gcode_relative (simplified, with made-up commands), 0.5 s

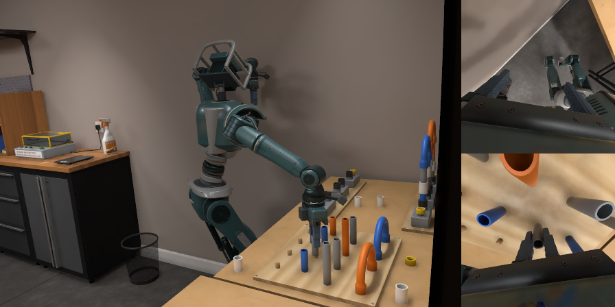R 48 -735 53, -1 -1 -100, -24 -97 1, 20. L 302 269 412, 0 -1 -100, -27 -96 1, 110. Base. Camera -539 -1703 585, 32 92 -21, 94 -34 -8

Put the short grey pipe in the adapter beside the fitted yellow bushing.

T1 G91 G1 X48.0 Y48.1 Z67.6 A0.5 B0.0 C-0.5 S0.1
